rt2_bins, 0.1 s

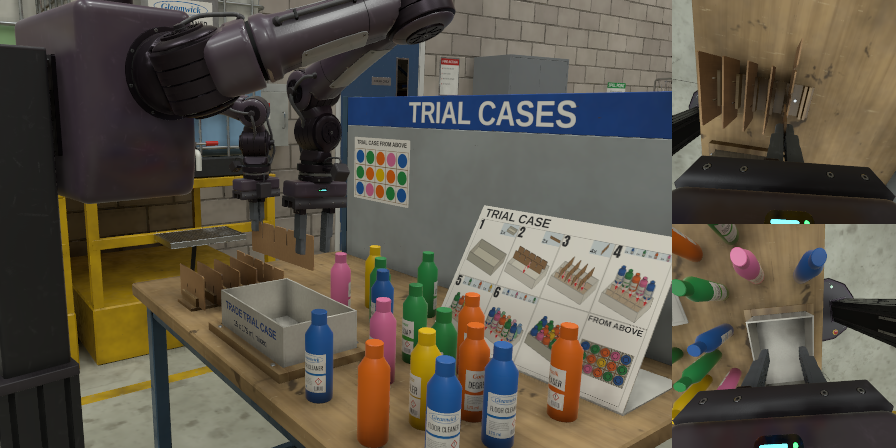R 355 -125 1042, -5 1 -100, -99 14 5, 42. L 515 279 999, 0 0 -100, 100 -5 0, 2. Base. Camera -332 -934 1290, 66 72 -19, 74 -68 1

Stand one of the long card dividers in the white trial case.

0 128 128 128 128 128 128 159 118 112 130 128 128 130 255 128 128 128
